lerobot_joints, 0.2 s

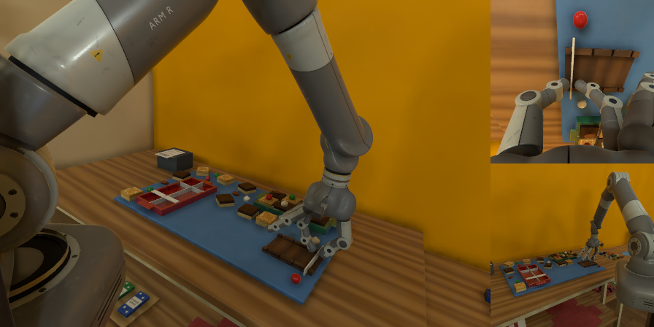R joints 57 39 -6 100 -4 50 -131, 335 -489 51, 2 3 -100, 64 76 4, 9, tips 0 -17 176, 30 123 159, 0 15 178, -30 124 157. Torso joints 710. Base. Camera -200 -232 437, 94 -10 -32, -8 -99 9
{"j1.pos": 56.8, "j2.pos": 38.7, "j3.pos": -6.3, "j4.pos": 99.6, "j5.pos": -4.5, "j6.pos": 50.0, "j7.pos": -131.2, "grip.pos": 6, "thumb_x.pos": 0.0, "thumb_y.pos": -17.2, "thumb_z.pos": 175.8, "index_x.pos": 30.3, "index_y.pos": 122.8, "index_z.pos": 158.8, "middle_x.pos": 0.0, "middle_y.pos": 14.9, "middle_z.pos": 177.7, "ring_x.pos": -30.3, "ring_y.pos": 124.4, "ring_z.pos": 157.3, "t1.pos": 709.7, "forward.pos": 0.0, "left.pos": 0.0, "turn_left.pos": 0.0}

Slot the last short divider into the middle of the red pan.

{"j1.pos": 56.9, "j2.pos": 39.4, "j3.pos": -6.1, "j4.pos": 99.5, "j5.pos": -4.2, "j6.pos": 49.2, "j7.pos": -131.0, "grip.pos": 6, "thumb_x.pos": 0.0, "thumb_y.pos": -17.0, "thumb_z.pos": 175.9, "index_x.pos": 30.3, "index_y.pos": 125.0, "index_z.pos": 157.1, "middle_x.pos": 0.0, "middle_y.pos": 15.3, "middle_z.pos": 177.8, "ring_x.pos": -30.3, "ring_y.pos": 124.8, "ring_z.pos": 157.1, "t1.pos": 709.7, "forward.pos": 0.0, "left.pos": 0.0, "turn_left.pos": 0.0}
